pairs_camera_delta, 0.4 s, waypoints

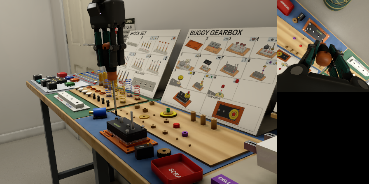R -73 -89 745, 6 97 24, -80 -10 59, 30. Camera 291, -6 -97 -24

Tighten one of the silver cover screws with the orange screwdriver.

position x=+0 y=+1 z=-1 rotation rx=-2.6 ry=-46.8 rz=-11.6 grip=-9
